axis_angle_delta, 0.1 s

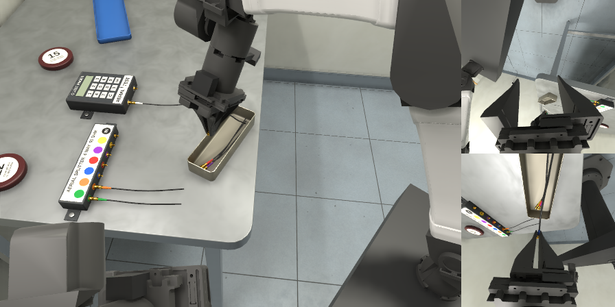R 479 -248 108, 0 50 -87, -99 -13 -7, 5. L 272 23 119, -1 -54 -84, 74 56 -37, 75. Camera 201 34 559, 39 -46 -80, -76 -65 1

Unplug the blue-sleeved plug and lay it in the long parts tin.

right position: -0.1 0.0 -2.4; rotation: 0.07 -0.10 0.99 2.5; gripper: 0.0
left position: 0.0 0.0 0.0
